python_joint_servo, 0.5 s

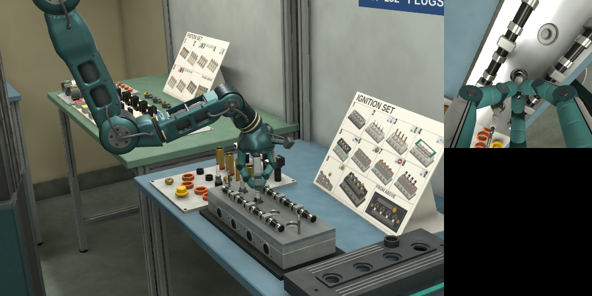R joints -1 10 98 12 -69 162, 502 27 115, 0 0 -100, -95 -31 0, 5, tips 0 -9 150, 10 6 150, -10 6 151. Torso joints 845. Base. Camera 180 -1392 715, 16 93 -33, 98 -18 -6
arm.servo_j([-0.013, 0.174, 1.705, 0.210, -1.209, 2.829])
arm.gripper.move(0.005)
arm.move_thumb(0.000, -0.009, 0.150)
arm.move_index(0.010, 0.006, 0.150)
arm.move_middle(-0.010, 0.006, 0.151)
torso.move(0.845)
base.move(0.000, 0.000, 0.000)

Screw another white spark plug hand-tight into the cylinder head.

arm.servo_j([0.073, 0.250, 1.601, 0.565, -1.443, 2.206])
arm.gripper.move(0.007)
arm.move_thumb(0.000, -0.010, 0.150)
arm.move_index(0.011, 0.006, 0.151)
arm.move_middle(-0.011, 0.006, 0.151)
